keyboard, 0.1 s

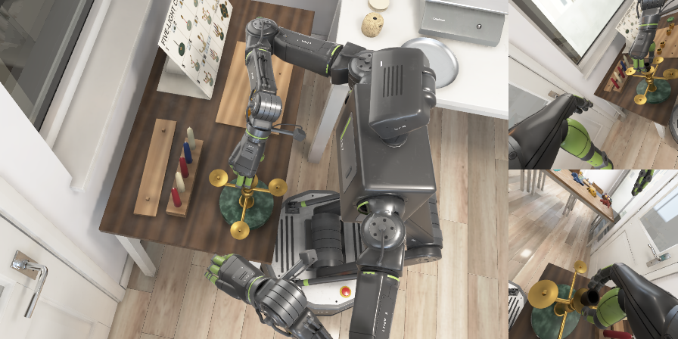R 46 1215 523, -1 100 1, -43 1 -90, 35, tips 16 22 124, 24 71 125, 6 72 126, -10 41 59, -22 40 54. L 22 1049 209, 0 100 0, 76 0 -65, 96, tips 15 12 123, 21 -106 124, 4 -106 125, -13 -107 122, -28 -104 102. Base. Camera 1448, 4 91 41, 100 -5 0

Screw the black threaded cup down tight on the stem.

R> q10 z4 ring 0 0 1 little 0 0 2
